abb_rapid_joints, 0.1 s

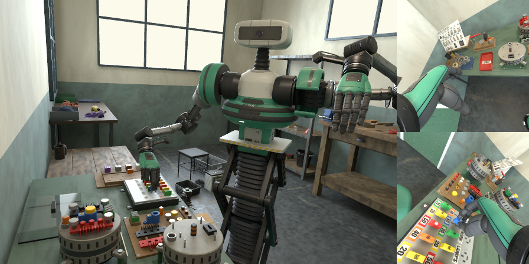R joints -25 34 18 115 73 -69 -60, 325 -304 77, 5 6 -100, 58 81 8, 2, tips 15 39 124, 24 55 126, 7 56 125, -10 42 56, -22 42 51. L joints 71 96 -41 130 88 -79 37, 379 330 439, 0 0 -100, -100 0 0, 96, tips 15 12 123, 21 -106 124, 4 -106 125, -13 -107 122, -28 -104 102. Torso joints 348. Base. Camera 1162 345 554, -86 -46 -22, -49 87 6
T_ROB_R: MoveAbsJ [-25.2,34.3,17.9,114.9,72.9,-69.1,-59.6], vmax, fine, tool0;
T_ROB_R: g_MoveTo 1.9;
T_ROB_R: Set_thumb [15.3,38.5,123.6];
T_ROB_R: Set_index [23.9,55.1,125.6];
T_ROB_R: Set_middle [6.8,55.7,124.8];
T_ROB_R: Set_ring [-9.9,42.1,56.1];
T_ROB_R: Set_little [-21.9,41.9,50.6];
T_ROB_L: MoveAbsJ [71.0,96.2,-41.4,130.1,87.9,-79.4,36.7], vmax, fine, tool0;
T_ROB_L: g_MoveTo 96.0;
T_ROB_L: Set_thumb [15.1,12.0,123.1];
T_ROB_L: Set_index [21.1,-105.7,124.2];
T_ROB_L: Set_middle [4.0,-106.2,125.3];
T_ROB_L: Set_ring [-12.5,-106.9,121.5];
T_ROB_L: Set_little [-28.1,-104.4,102.2];
Set_torso [348.4];
Set_base [0.0,0.0,0.0];

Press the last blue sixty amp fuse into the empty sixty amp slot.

T_ROB_R: MoveAbsJ [-25.3,34.1,17.9,114.8,72.6,-68.7,-59.4], vmax, fine, tool0;
T_ROB_R: g_MoveTo 0.0;
T_ROB_R: Set_thumb [23.3,85.5,90.7];
T_ROB_R: Set_index [17.6,28.6,110.8];
T_ROB_R: Set_middle [3.8,31.7,108.8];
T_ROB_R: Set_ring [-10.0,42.2,55.9];
T_ROB_R: Set_little [-21.4,41.5,50.6];
Set_base [0.1,-0.1,0.0];
